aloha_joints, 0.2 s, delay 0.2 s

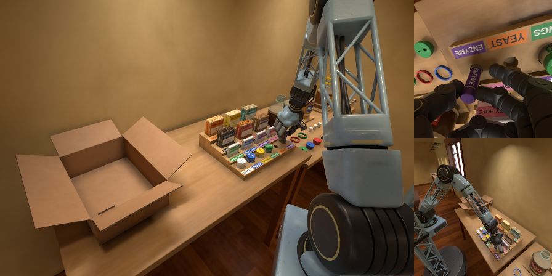R joints 65 39 -16 104 32 24 -147, 233 -716 89, 11 -27 -96, 74 67 -11, 15, tips 0 -41 176, 30 17 180, 0 -2 165, -30 -25 119. Torso joints 503. Base. Camera 231 338 667, 32 -78 -54, -91 -40 5
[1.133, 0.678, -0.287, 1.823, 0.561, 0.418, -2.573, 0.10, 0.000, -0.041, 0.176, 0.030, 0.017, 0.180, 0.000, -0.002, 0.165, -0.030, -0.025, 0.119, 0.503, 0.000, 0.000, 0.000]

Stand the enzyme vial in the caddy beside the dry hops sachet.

[1.136, 0.681, -0.284, 1.824, 0.562, 0.413, -2.576, 0.00, 0.000, -0.041, 0.175, 0.030, 0.013, 0.179, 0.000, -0.009, 0.162, -0.030, -0.025, 0.119, 0.503, 0.000, 0.000, 0.000]
